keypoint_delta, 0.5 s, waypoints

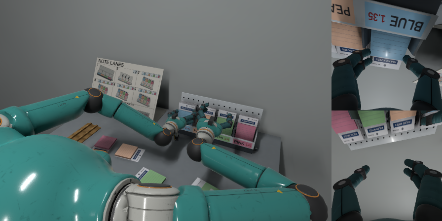R 197 477 728, 43 0 90, -90 -13 42, 78, tips 0 -48 146, 12 47 147, -12 47 147. L 88 577 880, 44 10 89, -89 13 43, 69, tips 0 45 145, 12 -42 146, -12 -41 147. Base. Camera 690, 0 54 84, 100 1 0

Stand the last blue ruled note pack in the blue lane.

R500500500504501498496500502t500498500i500502500m500502500 L499501500494501502506499497t500504500i500496500m500496500 B500500500
